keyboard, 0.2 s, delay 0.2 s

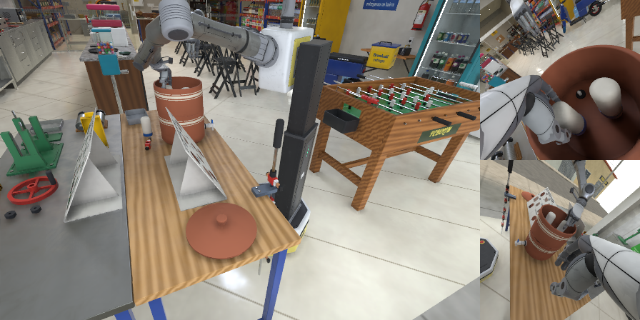R -276 292 1640, 0 100 0, -30 0 -95, 36, tips 14 25 134, 25 77 136, 6 77 136, -11 43 71. L -365 391 1262, 1 100 -2, -6 -2 -100, 38, tips 13 -14 134, 16 -88 135, 7 -47 80, -11 -43 71. Base. Camera 1481, 2 54 84, 100 -4 0

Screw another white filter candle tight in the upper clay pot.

L> a1 w1
